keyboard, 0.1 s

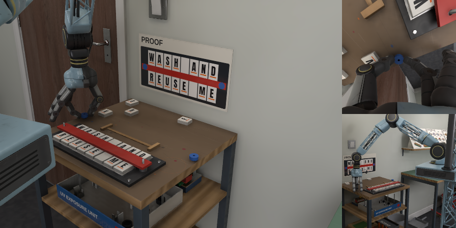R -311 496 1154, 1 100 0, -92 1 -38, 21, tips 0 -23 175, 30 113 166, 0 21 177, -30 114 166. Base. Camera 524, 1 40 92, 100 -2 0

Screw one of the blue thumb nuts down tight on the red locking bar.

> a1 r10 s2 q2 x15 index 0 -2 2 ring 0 -3 1
